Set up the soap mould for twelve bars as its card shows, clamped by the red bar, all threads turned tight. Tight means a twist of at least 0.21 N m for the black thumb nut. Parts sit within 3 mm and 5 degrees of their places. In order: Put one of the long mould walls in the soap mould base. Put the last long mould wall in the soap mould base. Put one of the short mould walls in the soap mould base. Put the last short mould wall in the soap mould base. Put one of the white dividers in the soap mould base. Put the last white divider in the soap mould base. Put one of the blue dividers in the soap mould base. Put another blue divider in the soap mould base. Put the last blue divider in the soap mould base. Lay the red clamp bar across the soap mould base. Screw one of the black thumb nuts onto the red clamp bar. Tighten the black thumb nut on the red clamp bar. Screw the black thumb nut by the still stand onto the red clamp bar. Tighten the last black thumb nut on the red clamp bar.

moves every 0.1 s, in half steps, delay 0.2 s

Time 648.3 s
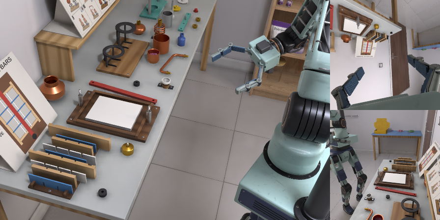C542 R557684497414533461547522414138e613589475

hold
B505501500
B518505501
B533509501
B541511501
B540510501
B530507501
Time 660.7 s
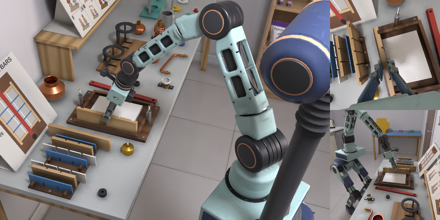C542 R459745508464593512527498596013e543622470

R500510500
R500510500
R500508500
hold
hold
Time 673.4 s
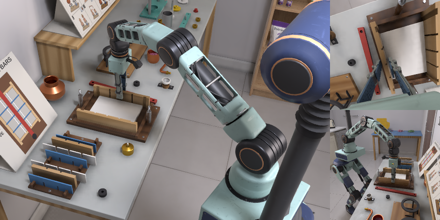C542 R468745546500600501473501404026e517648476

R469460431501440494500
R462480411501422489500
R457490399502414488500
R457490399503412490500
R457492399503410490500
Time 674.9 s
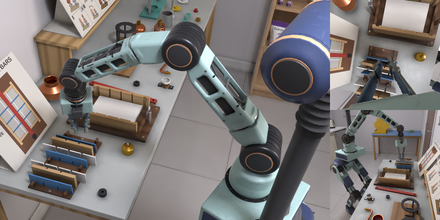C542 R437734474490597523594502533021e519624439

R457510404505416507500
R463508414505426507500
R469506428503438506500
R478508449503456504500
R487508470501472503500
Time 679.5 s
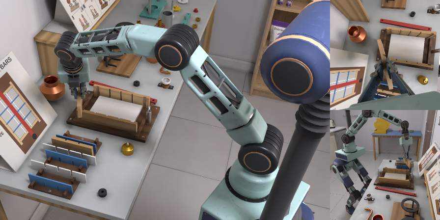C542 R436722516499593537600500502011e512634452

R511528576503538499500
R506532547504524502500
R503530520502510501500
R502518505502502501500
hold
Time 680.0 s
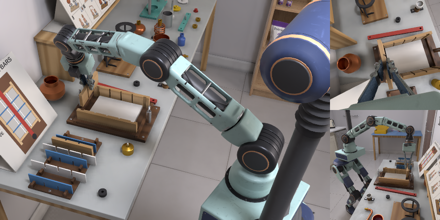C542 R439730533510593537596501473011e505650461

hold
hold
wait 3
R498502499
R499506497
R501510498499502497500
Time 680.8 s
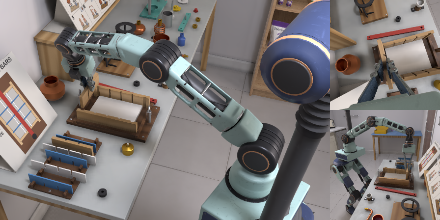C542 R439731533509592537596501473011e505650461

R501510498
R500512500
R499508497
R498506495
R500504496497500501500
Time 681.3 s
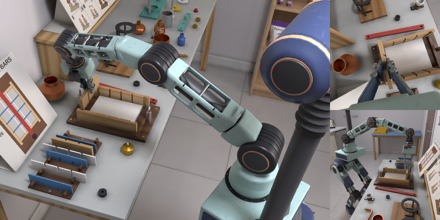C542 R439733533511592537596500472011e504652461

R500504500
R501508503495500502500
R501510503495500502500
R503510504
R500510500
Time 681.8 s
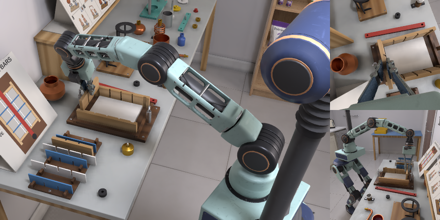C542 R439735532510594534596500472011e504653462

R501512498
R500512500
R500510500
R500510500
R500510500
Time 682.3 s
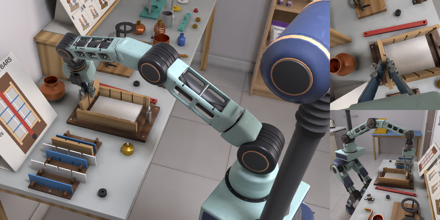C542 R439738533510594533596500472011e504654463

R500510500
R500512500
R500512500
R500512500
R500510500
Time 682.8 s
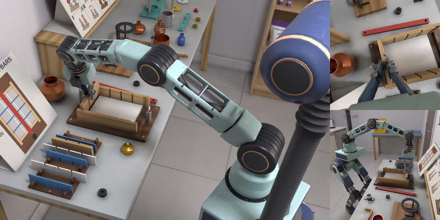C542 R439741533510594533596500472011e503655463

R500510500
R501510498
R501512498
R500510500
R500514500498500499500
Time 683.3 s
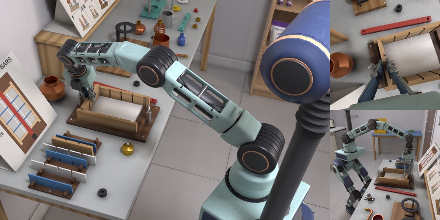C542 R439745533510594533596500472011e503656463

R500512500
R501508498
R501506498
hold
hold
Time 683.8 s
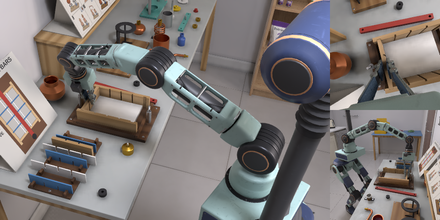C542 R438747533510594534596500472011e502657463

hold
hold
R500500500500500500500
hold
hold
hold
R500500500500500500513
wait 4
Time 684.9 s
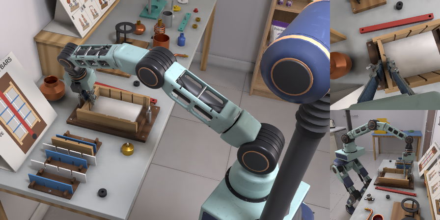C542 R438747533510594533596500472024e502657463

hold
R500488500
R500472500498500499500
R500450500
R501438498500498500500
R497434485497486501500
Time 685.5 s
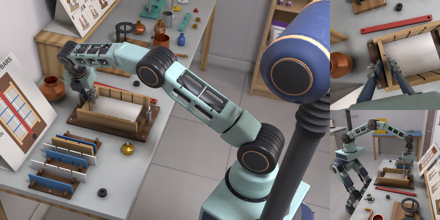C542 R439743532510594533596500472024e503655463

R494442465493472501496
R493464437488452500500
R489488412485432499500
R488502398481422497500
R486508397481420494500
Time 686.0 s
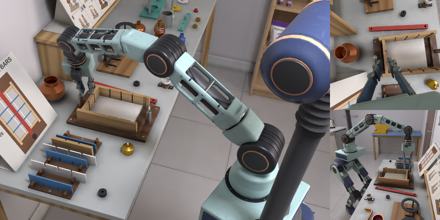C542 R437729522500596529600499500024e511639459

R489512398481420492500
R489516398482420490500
R488520400483422489500
R488522405486424488500
R491520420489436487500
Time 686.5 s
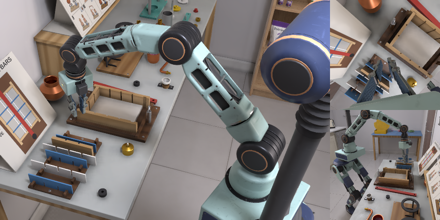C542 R434732494492599510572498569020e516633458

R494518433492446489500
R494516453495462493500
R497512471496478495500
R500506488496490498500
R499502497
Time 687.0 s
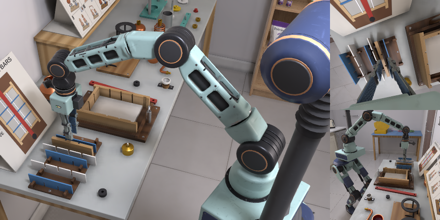C542 R432737476499600501530499595020e513637458

hold
hold
hold
R500512500
R500526500
R500538500
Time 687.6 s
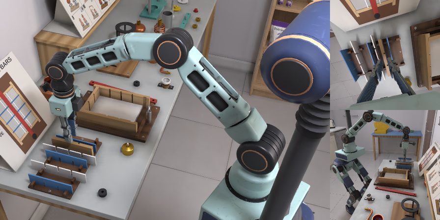C542 R431738475499600500527500596020e512638458

R500538500
R500534500
R501528498
R500516500
hold
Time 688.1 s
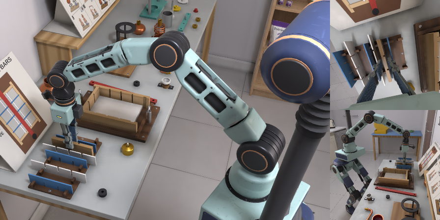C542 R431747476500600500528500596020e510641459

hold
R500500500499500502480
hold
hold
hold
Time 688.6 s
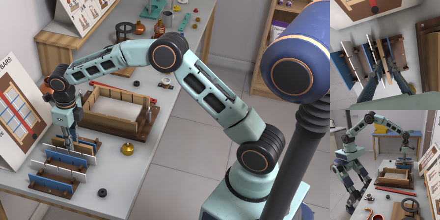C542 R431748476499600500527501596013e510641460

hold
hold
R500484500
R500466500
R502446501
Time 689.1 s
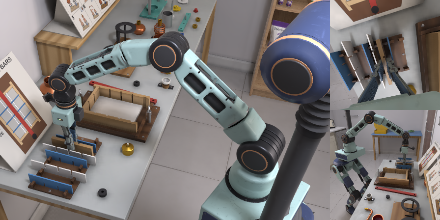C542 R431748475499600499527501596011e511641460

R508438507501494498500e521478503
R527438522500478500500
R549448540500460500500
R566460554500448500500
R573470558500442500500
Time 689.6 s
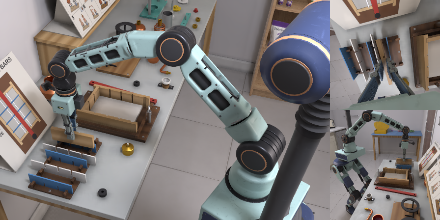C542 R435734479498600500516500599011e519633461

R577476560497438501500
R578480561497436501500
R577486563500436500500
R577492560500436500500
R577498560500436500500
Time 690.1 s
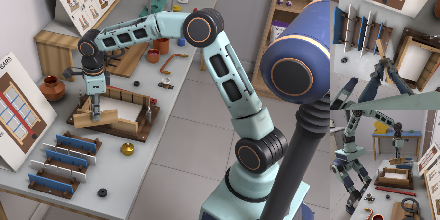C542 R456726495497600499461500592011e537625469

R577500563499438502500
R578502561497438501500
R575506559498438499500
R567510553500444500500
R554512543499454502500
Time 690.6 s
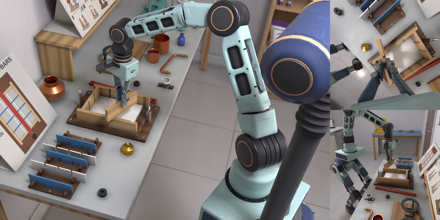C542 R477726512497600497416499555011e552623477

R535518528500470500500
R516522513501488498500
R505516503501496498500
hold
hold
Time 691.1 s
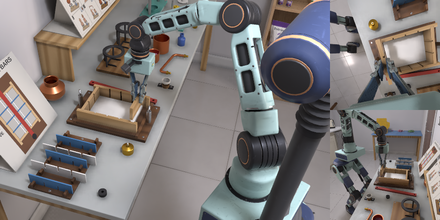C542 R487731520498600496404499528011e557625481

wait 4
R499502502
R499504506
R501506507
R502508505
R501510503
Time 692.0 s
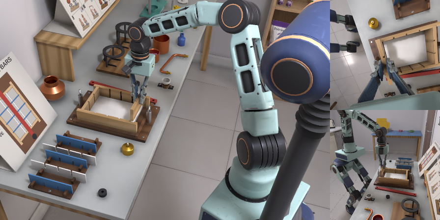C542 R487732521498600496404499528011e557626482

R501508503
R501506503503500499500
R501506503
R498506499505500498500
R499508497505500498500
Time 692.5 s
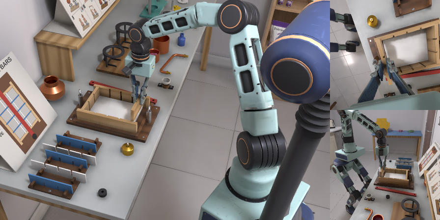C542 R487734522499600497404499528011e556626482

R500508496505500498500
R501510498
R500512500
R500512500
R500510500
